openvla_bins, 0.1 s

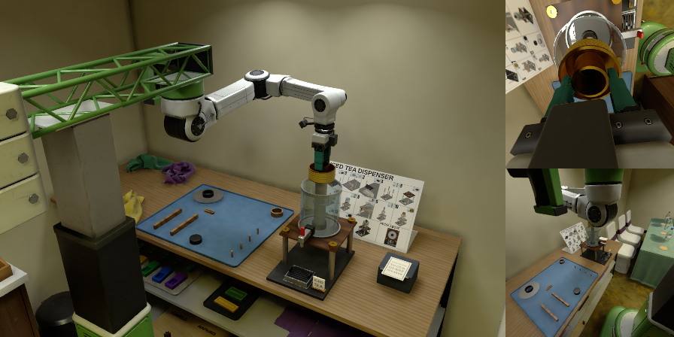R 249 -18 1572, 2 91 42, -52 37 -77, 53. Base. Camera 1073, -2 -91 -42

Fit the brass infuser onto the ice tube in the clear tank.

128 136 131 128 128 128 117 128 128 128
